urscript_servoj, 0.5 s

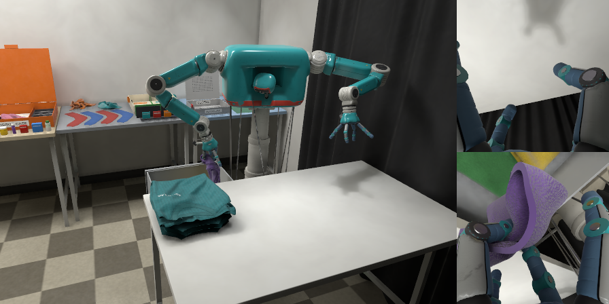R joints 26 72 -90 126 41 -38 -30, 152 -271 888, -7 34 -94, -21 92 34, 7, tips 0 -34 123, 76 0 122, 0 -14 118, -75 0 122. L joints 43 76 -59 128 56 -75 17, 393 340 1074, 30 6 -95, -64 75 -15, 69, tips 0 41 123, 96 0 108, 0 -41 123, -97 0 108. Torso joints 656. Base. Camera 1773 -472 1615, -91 15 -39, 15 99 3
servoj([0.4457, 1.2516, -1.5784, 2.1988, 0.7129, -0.6608, -0.5208]) # right
rq_move(240) # right
set_thumb([0.000, -0.034, 0.123]) # right
set_index([0.076, 0.000, 0.122]) # right
set_middle([0.000, -0.014, 0.118]) # right
set_ring([-0.075, 0.000, 0.122]) # right
servoj([0.7439, 1.3295, -1.0255, 2.2353, 0.9808, -1.3098, 0.2897]) # left
rq_move(116) # left
set_thumb([0.000, 0.041, 0.123]) # left
set_index([0.096, 0.000, 0.108]) # left
set_middle([0.000, -0.041, 0.123]) # left
set_ring([-0.097, 0.000, 0.108]) # left
set_torso([0.656])
set_base([0.000, 0.000, 0.0000])

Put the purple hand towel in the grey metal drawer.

servoj([0.4048, 1.1436, -1.5729, 2.0949, 0.6512, -0.6784, -0.4944]) # right
rq_move(255) # right
set_thumb([0.000, -0.007, 0.112]) # right
set_middle([0.000, -0.036, 0.096]) # right
set_ring([-0.076, 0.000, 0.122]) # right
rq_move(115) # left
set_ring([-0.096, 0.000, 0.108]) # left
set_base([0.000, 0.000, 0.0001])
